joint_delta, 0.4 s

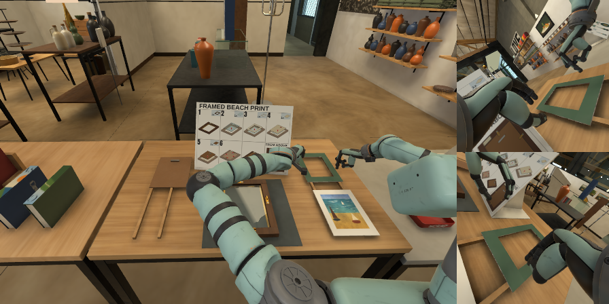R joints 94 57 -67 83 107 -55 36, 669 -99 62, -6 29 -96, 87 48 9, 0, tips 18 37 68, 15 40 104, 5 37 62. L joints 96 64 -74 102 54 -35 72, 663 68 96, 35 -37 -86, -78 40 -49, 30, tips 13 -18 104, 18 -61 105, 4 -60 105. Torso joints 131. Base. Camera -30 328 632, 81 4 -59, 5 -100 1

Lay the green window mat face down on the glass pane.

R488452515393492521430500t501500500i499500500m500500500 L466447451370334845232501t500500500i500500500m500499499 B500500500
